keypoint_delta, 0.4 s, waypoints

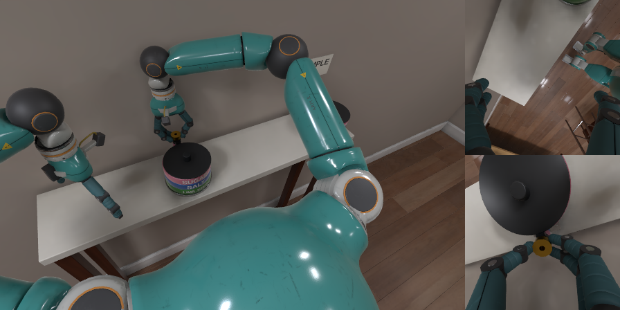R -141 541 553, 8 100 1, -98 8 -18, 20, tips 0 -20 145, 12 17 146, -12 16 146. L -290 501 309, 0 100 -1, 85 0 -53, 126, tips 0 88 137, 12 -87 138, -12 -87 138. Base. Camera 651, 4 75 66, 100 -6 0

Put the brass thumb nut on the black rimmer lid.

R498500499502499509495499496t500497500i500503500m500503500 L499500500t500500500i500500500m500500500
